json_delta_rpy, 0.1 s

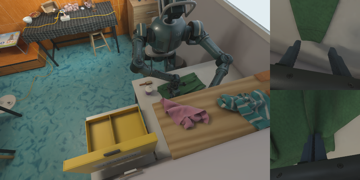R 454 30 787, 16 6 -98, 91 38 17, 3. L 640 248 817, 36 21 -91, -52 85 -1, 60. Base. Camera 921 -278 1730, -50 0 -86, 4 100 -3

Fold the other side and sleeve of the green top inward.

{"right": {"grip": 0.00}, "left": {"position": {"x": 2.8, "y": -0.7, "z": -0.3}, "grip": 0.55}}
